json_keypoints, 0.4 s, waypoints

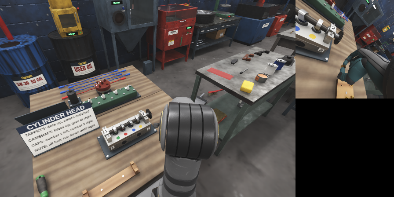R 365 -226 95, -1 0 -100, 88 -48 -1, 4, tips 15 27 90, 16 48 92, 5 38 54. Base. Camera 10 113 696, 64 -41 -65, -54 -84 0
{"arm": {"points": [366.4, -225.6, 214.7, 354.8, -220.0, 94.8, 375.7, -231.4, 94.6], "thumb": [14.7, 26.7, 90.3], "index": [15.6, 48.4, 91.8], "middle": [5.4, 37.7, 54.5]}, "base": [0.0, 0.0, 0.000]}

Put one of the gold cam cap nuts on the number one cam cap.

{"arm": {"points": [427.9, -106.7, 266.7, 421.9, -98.5, 146.7, 435.0, -113.7, 146.7], "thumb": [15.5, 31.3, 88.5], "index": [16.3, 44.2, 89.7], "middle": [5.4, 37.7, 54.4]}, "base": [0.0, -0.1, 0.000]}
